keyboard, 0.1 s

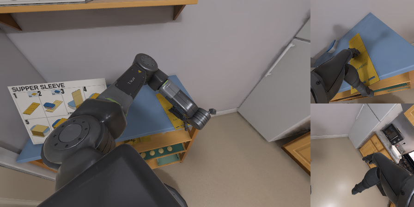R 500 233 -119, 0 100 0, 73 0 68, 96, tips 15 -12 123, 21 106 124, 4 106 125, -13 107 122, -28 104 102. L 141 553 400, -5 99 13, 35 14 -93, 96, tips 15 24 116, 21 -118 117, 4 -119 118, -13 -119 114, -28 -116 94. Base. Head 47 45. Camera 1412, -1 72 70, 100 2 0

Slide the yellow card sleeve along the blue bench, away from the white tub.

L> k1 thumb 0 -6 3 index 0 3 2 middle 0 4 4 ring 0 5 4 little 0 5 4
